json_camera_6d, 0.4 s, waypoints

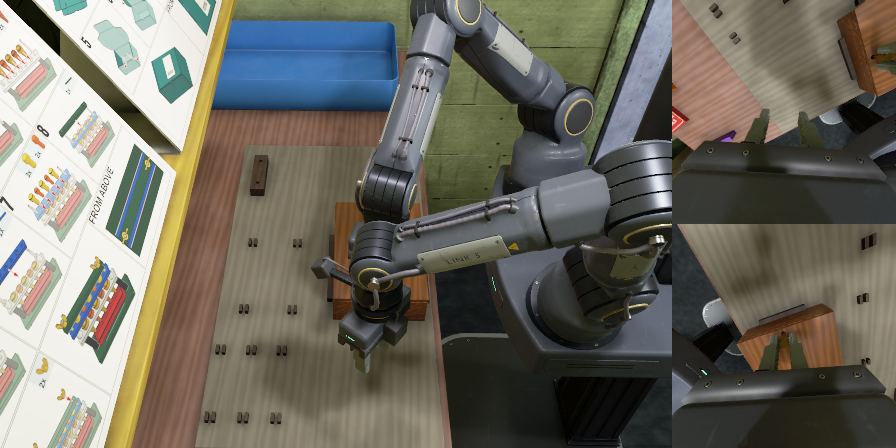R 79 103 1176, 0 68 73, -96 -20 19, 14. L 55 192 1010, 0 68 73, 62 -58 53, 41. Base. Camera 1050, 0 -68 -73
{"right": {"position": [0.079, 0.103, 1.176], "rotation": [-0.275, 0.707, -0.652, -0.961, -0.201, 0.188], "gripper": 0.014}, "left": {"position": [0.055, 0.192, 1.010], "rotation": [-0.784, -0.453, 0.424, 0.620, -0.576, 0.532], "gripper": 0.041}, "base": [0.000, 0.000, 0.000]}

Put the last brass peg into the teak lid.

{"right": {"position": [0.079, 0.114, 1.188], "rotation": [-0.272, 0.706, -0.654, -0.962, -0.201, 0.183], "gripper": 0.000}, "left": {"position": [0.055, 0.192, 1.010], "rotation": [-0.784, -0.454, 0.423, 0.620, -0.575, 0.533], "gripper": 0.041}, "base": [0.000, 0.000, 0.000]}
